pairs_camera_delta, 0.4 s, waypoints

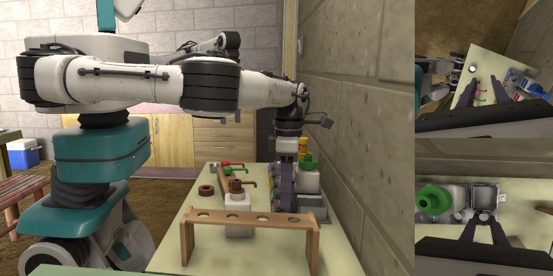R 193 153 738, 3 97 23, -29 22 -93, 36. L 79 -62 1030, 3 97 23, 94 -10 31, 42. Base. Camera 359, -3 -97 -23

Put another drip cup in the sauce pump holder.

R: position x=+0 y=+7 z=+2 grip=+12 | L: position x=+0 y=+0 z=+0 | base forward=+0 left=+0 turn_left=+0.0
